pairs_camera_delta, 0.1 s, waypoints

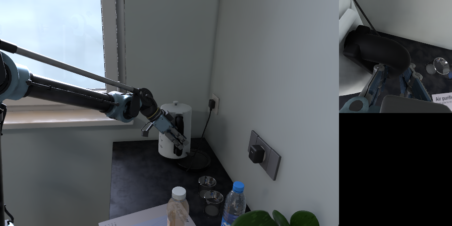R 47 118 1070, 63 67 40, 17 38 -91, 27. Camera 671, 4 -92 -39

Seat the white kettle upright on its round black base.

position x=-1 y=-3 z=-1 rotation rx=+2.4 ry=-0.2 rz=+0.3 grip=-27
